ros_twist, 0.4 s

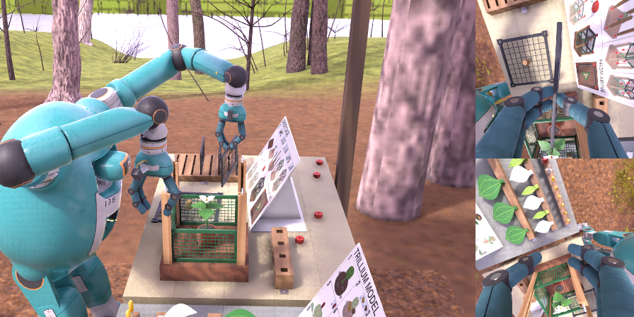R 376 -304 345, 0 0 -100, -99 17 0, 40, tips 0 -29 145, 12 28 146, -12 28 147. L 443 281 273, -8 0 -100, 99 -7 -8, 0, tips 0 9 145, 12 -7 146, -12 -8 146. Base. Camera 745 -1393 974, -15 90 -40, 99 17 2

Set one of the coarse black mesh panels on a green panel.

right_twist: {linear: {x: 0.000, y: 0.000, z: 0.000}, angular: {x: 0.00, y: 0.00, z: 0.00}}
right_gripper: {position: 0.039}
right_thumb: {thumb_x: 0.000, thumb_y: 0.000, thumb_z: 0.000}
right_index: {index_x: 0.000, index_y: 0.000, index_z: 0.000}
right_middle: {middle_x: 0.000, middle_y: 0.000, middle_z: 0.000}
left_twist: {linear: {x: 0.045, y: -0.214, z: 0.175}, angular: {x: 0.02, y: 0.01, z: 0.23}}
left_gripper: {position: 0.000}
left_thumb: {thumb_x: 0.000, thumb_y: 0.000, thumb_z: 0.000}
left_index: {index_x: 0.000, index_y: 0.000, index_z: 0.000}
left_middle: {middle_x: 0.000, middle_y: 0.000, middle_z: 0.000}
cmd_vel: {linear: {x: 0.000, y: 0.000}, angular: {z: 0.000}}
